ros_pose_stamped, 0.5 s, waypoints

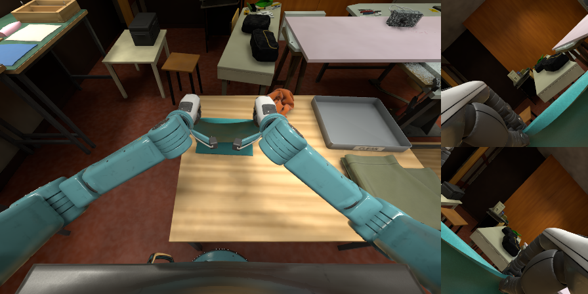R 527 -115 956, 47 -3 -88, 88 -5 47, 0, tips 17 38 125, 21 51 126, 4 48 126. L 544 77 949, 47 -3 -88, -88 5 -47, 0, tips 16 -37 125, 22 -50 125, 6 -49 125. Base. Head 0 55. Camera 140 0 1353, 57 0 -82, 0 -100 0
right_pose: {position: {x: 0.5266, y: -0.1152, z: 0.9563}, orientation: {x: 0.704, y: 0.667, z: 0.167, w: 0.177}}
right_gripper: {position: 0.0000}
right_thumb: {thumb_x: 0.0174, thumb_y: 0.0375, thumb_z: 0.1250}
right_index: {index_x: 0.0213, index_y: 0.0508, index_z: 0.1258}
right_middle: {middle_x: 0.0037, middle_y: 0.0480, middle_z: 0.1263}
left_pose: {position: {x: 0.5439, y: 0.0766, z: 0.9490}, orientation: {x: -0.667, y: 0.703, z: -0.178, w: 0.168}}
left_gripper: {position: 0.0000}
left_thumb: {thumb_x: 0.0159, thumb_y: -0.0367, thumb_z: 0.1250}
left_index: {index_x: 0.0219, index_y: -0.0495, index_z: 0.1254}
left_middle: {middle_x: 0.0063, middle_y: -0.0490, middle_z: 0.1250}
base: {forward: 0.0000, left: 0.0000, turn_left: 0.000}
head: {pan: 0.000, tilt: 0.961}

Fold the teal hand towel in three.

right_pose: {position: {x: 0.4763, y: -0.1124, z: 0.9173}, orientation: {x: 0.698, y: 0.662, z: 0.186, w: 0.200}}
right_gripper: {position: 0.0003}
right_thumb: {thumb_x: 0.0196, thumb_y: 0.0733, thumb_z: 0.1074}
right_index: {index_x: 0.0184, index_y: 0.0269, index_z: 0.1136}
right_middle: {middle_x: 0.0054, middle_y: 0.0347, middle_z: 0.1182}
left_pose: {position: {x: 0.4948, y: 0.0799, z: 0.9110}, orientation: {x: -0.662, y: 0.698, z: -0.198, w: 0.189}}
left_thumb: {thumb_x: 0.0193, thumb_y: -0.0729, thumb_z: 0.1066}
left_index: {index_x: 0.0176, index_y: -0.0254, index_z: 0.1126}
left_middle: {middle_x: 0.0051, middle_y: -0.0388, middle_z: 0.1195}
head: {pan: -0.002, tilt: 0.960}
